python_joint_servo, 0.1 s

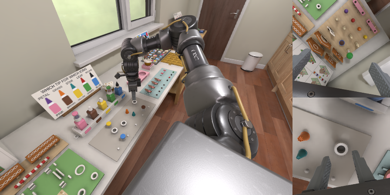R joints 117 54 -132 98 -69 13 -92, 503 -464 68, 0 0 -100, 67 -74 0, 41. L joints 156 37 -132 115 -75 46 -159, 421 320 332, -1 0 -100, -72 69 1, 110. Torso joints 676. Base. Camera 102 -67 553, 45 -59 -67, -79 -61 0
right.servo_j([2.044, 0.943, -2.299, 1.702, -1.201, 0.224, -1.610])
right.gripper.move(0.041)
left.servo_j([2.726, 0.647, -2.310, 2.008, -1.306, 0.805, -2.777])
left.gripper.move(0.110)
torso.move(0.676)
base.move(0.000, 0.000, 0.000)

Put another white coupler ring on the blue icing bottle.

right.servo_j([2.030, 0.944, -2.301, 1.700, -1.190, 0.216, -1.657])
